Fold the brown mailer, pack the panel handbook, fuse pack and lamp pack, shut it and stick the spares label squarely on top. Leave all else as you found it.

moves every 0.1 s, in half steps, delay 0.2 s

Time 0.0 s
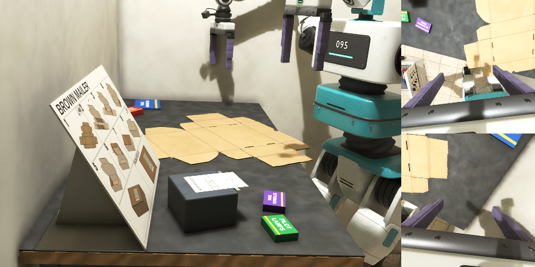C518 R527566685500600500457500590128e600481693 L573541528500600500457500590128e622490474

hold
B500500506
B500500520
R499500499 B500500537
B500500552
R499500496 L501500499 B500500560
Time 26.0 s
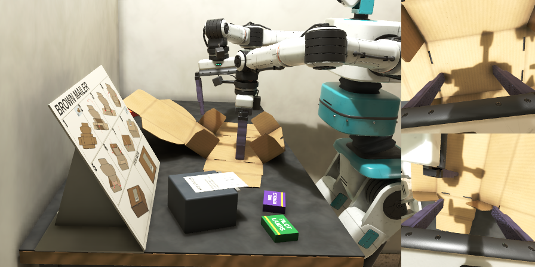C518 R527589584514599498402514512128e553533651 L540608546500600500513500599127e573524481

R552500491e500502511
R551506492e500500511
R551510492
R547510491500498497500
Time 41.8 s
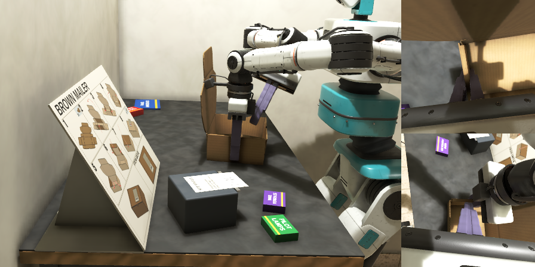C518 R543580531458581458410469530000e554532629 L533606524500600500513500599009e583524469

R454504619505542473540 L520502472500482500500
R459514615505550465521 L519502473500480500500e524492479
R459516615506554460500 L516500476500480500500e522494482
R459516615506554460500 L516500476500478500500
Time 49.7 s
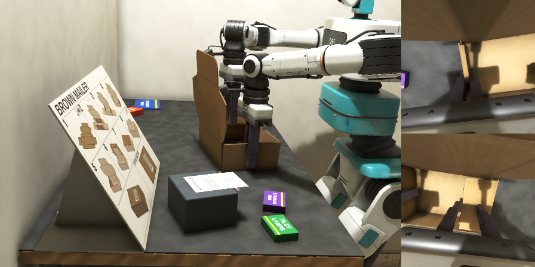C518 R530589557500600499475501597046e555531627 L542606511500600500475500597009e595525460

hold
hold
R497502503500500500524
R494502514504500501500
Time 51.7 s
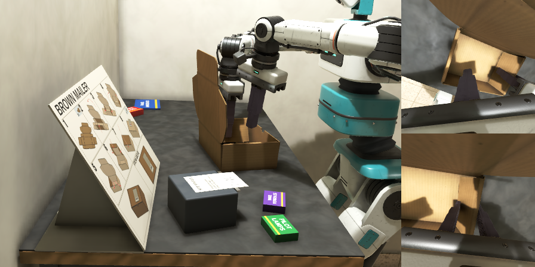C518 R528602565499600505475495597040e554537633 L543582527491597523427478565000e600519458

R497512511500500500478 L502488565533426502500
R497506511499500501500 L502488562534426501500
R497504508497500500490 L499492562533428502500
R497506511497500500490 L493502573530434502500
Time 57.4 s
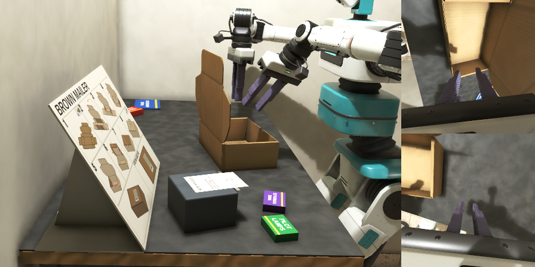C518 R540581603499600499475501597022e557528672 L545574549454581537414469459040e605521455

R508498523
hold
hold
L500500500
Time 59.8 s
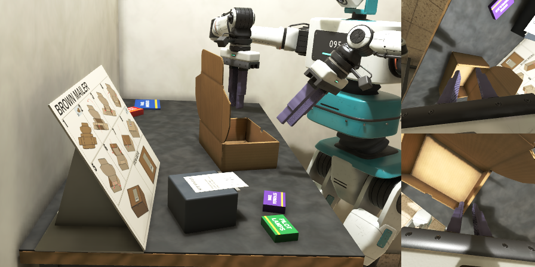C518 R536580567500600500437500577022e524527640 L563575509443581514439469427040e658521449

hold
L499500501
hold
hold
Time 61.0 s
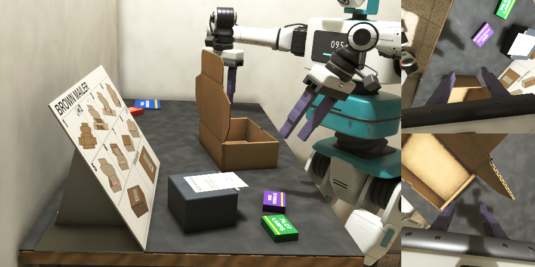C518 R524581579501600502422500563062e523530654 L562577486456589512429474435070e660521449

R425502606506474500500e534500561 L469512391485524476500e419486514
R426502605504474499500 L469512388485524476500
R426502605504476499500 L469512391483526477500
R432502599506478500500 L473522401483524477500
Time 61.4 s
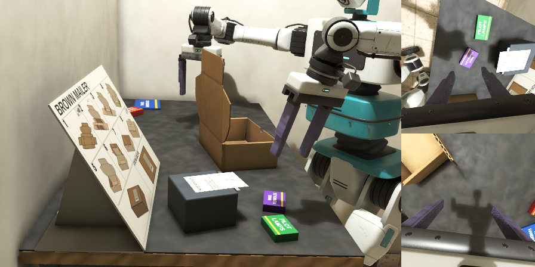C518 R507581602501600504412499548127e531530670 L556579463476596511413484453070e645519451

R436502592504478501500 L475528408485520479500
R433502592504478501500 L483552430489514486500
R429502599506476500500 L491584462492508494500
R428500604506476500500 L496578482
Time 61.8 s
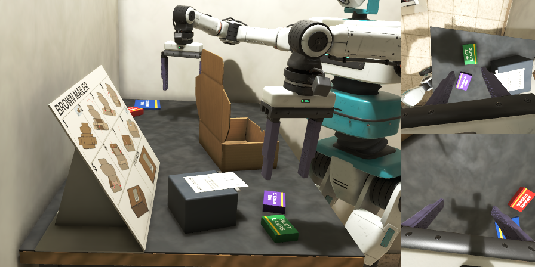C518 R492581624502600507405499531127e536531678 L550583441495600505404496471070e623520458

R426500605504476501500 L499538493496500499500
R425502606504474501500e493492490 L499506499497500500500
R422502606506474500500e485486479
R426504599506476500500
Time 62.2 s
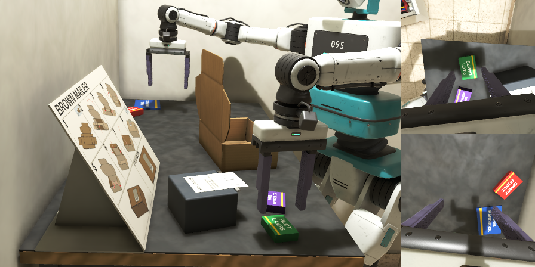C518 R477582646501600510401500515127e537531679 L548597433500600501403500476070e618526460

R431510592504478501500
R439532578504480501500
R460572550504488501500
R478588524503494503500
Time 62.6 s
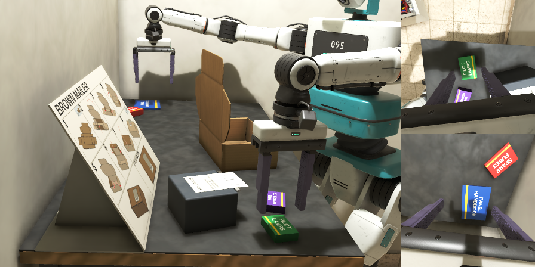C518 R459583671500599512400501495127e533529673 L548597433500600500403500476070e618526460

R490556507
hold
R497498497
hold
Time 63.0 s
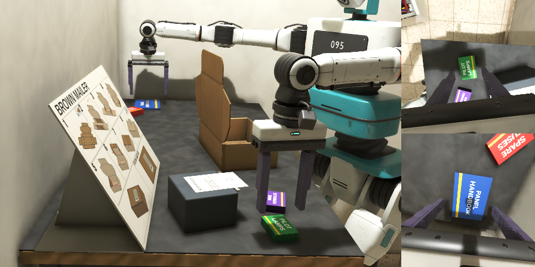C518 R454598678499599513401501489127e530534668 L548597433500600500403500476070e618526460

L500500500
hold
R499500499500500500490
R497518497
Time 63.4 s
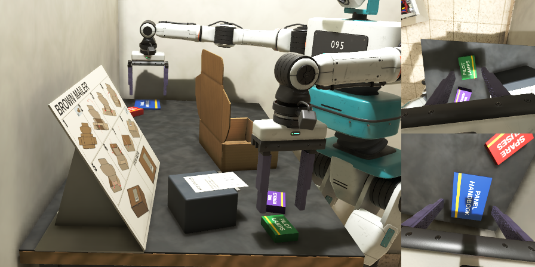C518 R454597678499599513401500489127e530534668 L548597433500600500403500476070e618526460

R496538496
R497544497
R499540499
R500530500
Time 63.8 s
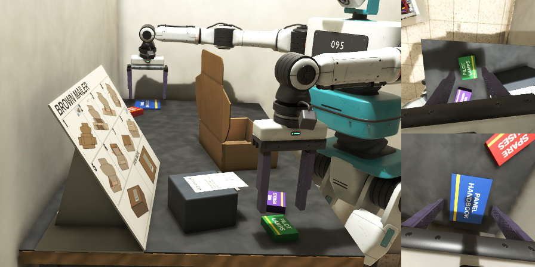C518 R453603678499599514401500489122e529535667 L548597433500600500403500476070e618526460

R500520500
hold
hold
R500500500
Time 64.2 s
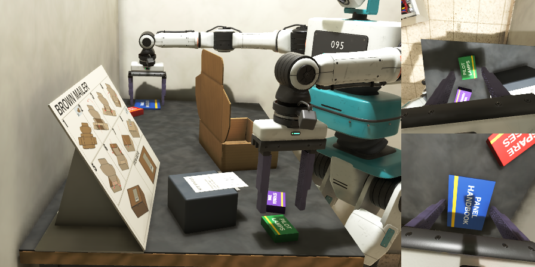C518 R453608678499599514401500489117e529538666 L548597433500600500403500476070e618526460

hold
R500500500500498500483
hold
hold
hold
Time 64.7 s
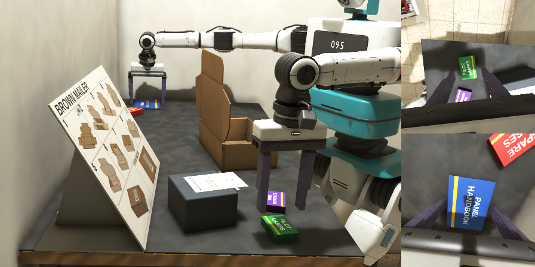C518 R453608677499599513401500488117e529538667 L548597433500600500403500476070e618526460

hold
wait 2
R500500500501500501495
hold
hold
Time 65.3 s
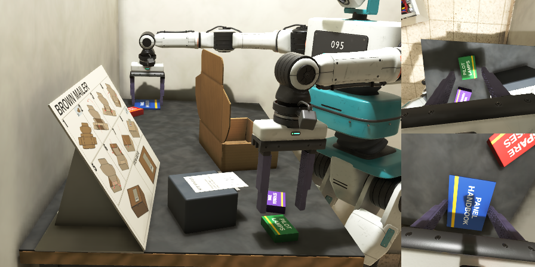C518 R453608677499599513401500488105e529538667 L548597433500600500403500476070e618526460

hold
R499502501500500500500
R499482501
R499434499
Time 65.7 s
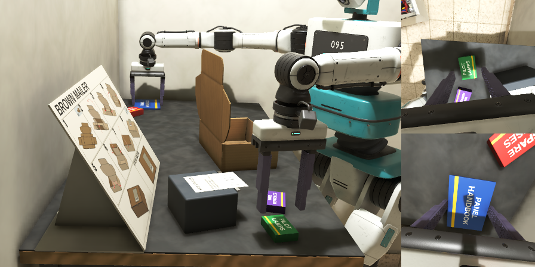C518 R453608677498599514401500488105e529538667 L548597433500600500403500476070e618526460

R506392494
R517382483
R529404469500500500500e519466529
R546448450500498500500e533482546
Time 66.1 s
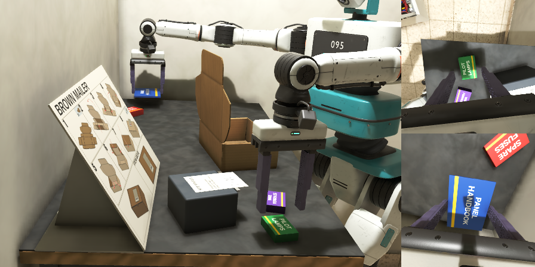C518 R454592677498599514401499488105e530533668 L548597433500600500403500476070e618526460

R562482437499498501500
R573498426499498501500
R582498415497496500500
R588500409497496500500
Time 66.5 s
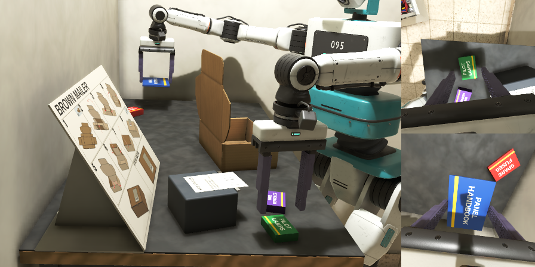C518 R464582665495599514401497487105e536530678 L548597433500600500403500476070e618526460

R588500409497498500500
R588502409497498500500
R586500408497496500500
R586500408
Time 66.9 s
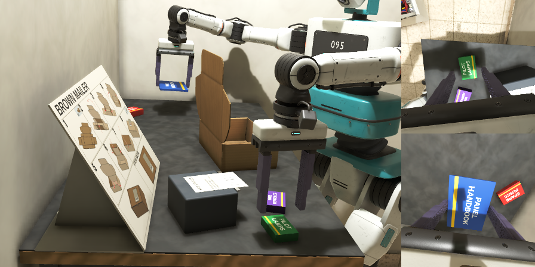C518 R483582647493599514401495484105e543531685 L548597433500600500403500476070e618526460

R585500407497498500500
R584502405499496501500e476494473
R581502402499496501500e465490461
R572500396497496500500
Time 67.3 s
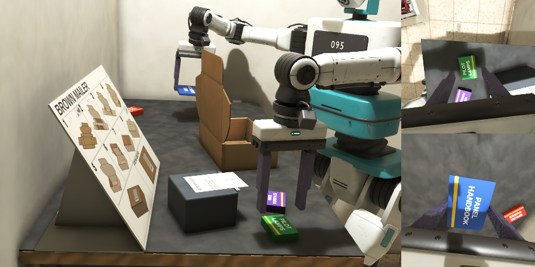C518 R499582630491599513402493483105e542531684 L548597433500600500403500476070e618526460

R563500389497496500500
R553500382
R544500379499496501500e442486394
R539500379e452472390
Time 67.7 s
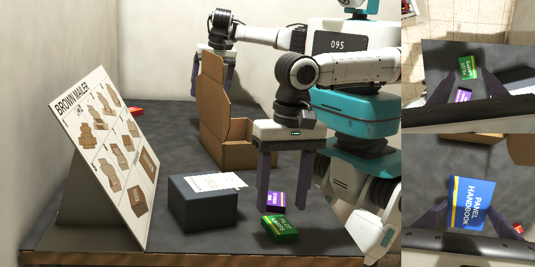C518 R515582608489599512402491480105e533530673 L548597433500600500403500476070e618526460

R537500380497496503500e465460386
R534500380497496503500e476458384
R534500380497496503500e486470380
R534498380497496503500
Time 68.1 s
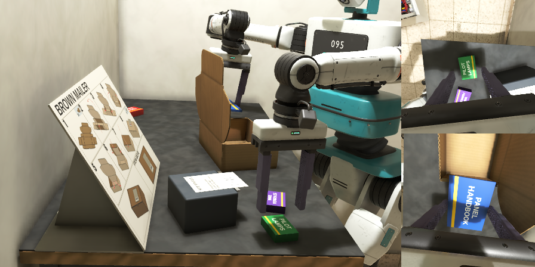C518 R525582579487598512403490477105e522524648 L548597433500600500403500476070e618526460

R536500382
R536506385497498503500
R533512390497496503500
R522512423497496503500
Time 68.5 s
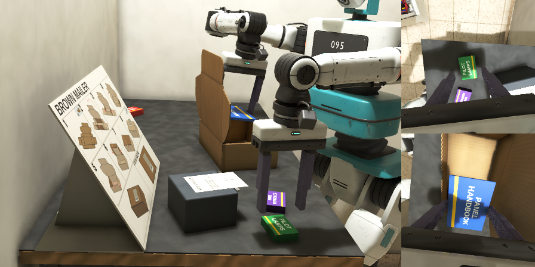C518 R532582557485598511404488475105e521520621 L548597433500600500403500476070e618526460

R509506466
hold
hold
R489526500
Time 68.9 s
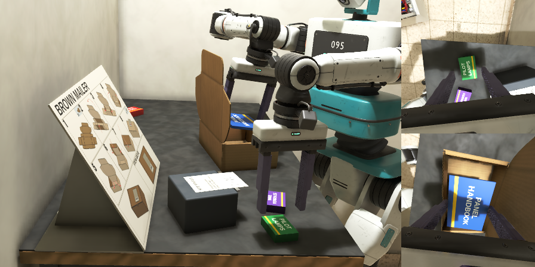C518 R537584540483598510405486474105e524521605 L548597433500600500403500476070e618526460

R479552495500502500500e497520500
R482562495
R492560497500500500500
R500558500500500497500
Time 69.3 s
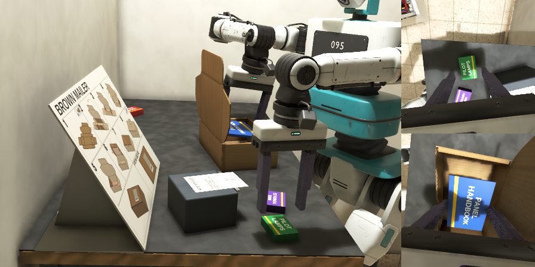C518 R534591540483598510404486475105e524523605 L548597433500600500403500476070e618526460

R504552501502500493500
R504540501502500490500
R504530501502500490500
R504520501502500493500
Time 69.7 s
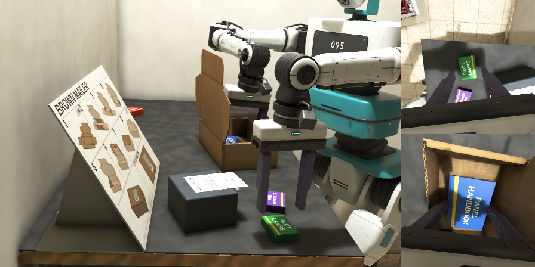C518 R534603540487599511404490474105e523530605 L548597433500600500403500476070e618526460

R504512501501500496510
R503506500501500499507
hold
hold
